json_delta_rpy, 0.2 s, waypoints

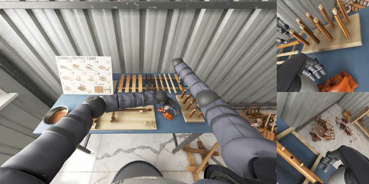R 663 -442 67, -5 -1 -100, -2 -100 1, 27, tips 15 26 124, 23 68 125, 7 67 125, -10 41 66, -22 39 59. L 457 -253 24, 0 0 -100, -48 88 1, 40, tips 15 -19 125, 21 -75 125, 4 -74 125, -12 -75 122, -28 -77 109. Base. Camera 130 -9 579, 68 -8 -73, -11 -99 0

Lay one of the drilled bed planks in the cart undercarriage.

{"right": {"position": {"x": -5.0, "y": 5.5, "z": 14.7}, "rotation": {"roll": 0.4, "pitch": -0.6, "yaw": 9.0}, "thumb": {"thumb_x": 0.2, "thumb_y": -0.6, "thumb_z": 0.0}, "index": {"index_x": 0.0, "index_y": 0.1, "index_z": 0.0}, "ring": {"ring_x": 0.0, "ring_y": 0.0, "ring_z": 0.1}, "little": {"little_x": 0.2, "little_y": -0.2, "little_z": -0.1}}, "left": {"position": {"x": -0.9, "y": -0.1, "z": -0.2}, "thumb": {"thumb_x": 0.0, "thumb_y": -0.1, "thumb_z": 0.0}, "index": {"index_x": -0.7, "index_y": -0.9, "index_z": -0.2}, "middle": {"middle_x": 0.1, "middle_y": 0.2, "middle_z": -0.4}, "ring": {"ring_x": -0.3, "ring_y": -0.2, "ring_z": -0.4}, "little": {"little_x": 0.1, "little_y": 0.2, "little_z": 0.0}}}
